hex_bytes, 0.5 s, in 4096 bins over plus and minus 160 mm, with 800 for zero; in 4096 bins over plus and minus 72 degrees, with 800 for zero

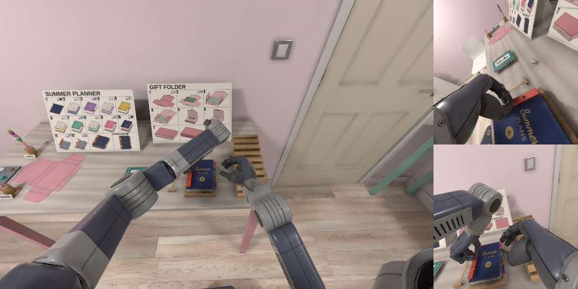R 27 487 370, -66 61 44, 41 -20 89, 13, tips 15 33 124, 24 61 126, 6 61 125, -10 40 66, -21 39 60. L -115 583 444, -2 100 2, 99 2 10, 1, tips 15 -37 123, 23 -51 125, 7 -55 125, -10 -42 57, -22 -41 52. Base. Camera 665, 0 70 71, 100 0 0

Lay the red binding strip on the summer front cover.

800800800800800800DBC80080080080080080080080080080080080080080080080B80D830800800800FFF800800800800800800800800800800800800800800800800800800
